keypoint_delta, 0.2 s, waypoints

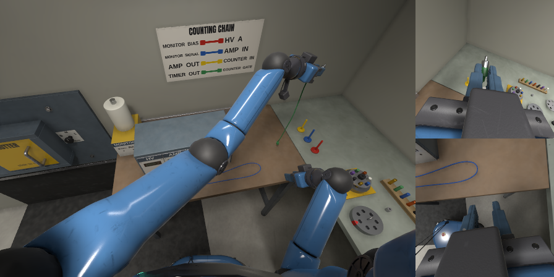R 339 687 342, -14 86 49, 97 1 26, 28. L 375 352 574, 83 33 44, 47 -1 -88, 13. Base. Head 0 52. Camera 876, -1 79 62, 100 1 0

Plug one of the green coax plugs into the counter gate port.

R500500500 L501511497489503517499503495 B500500500 E502504
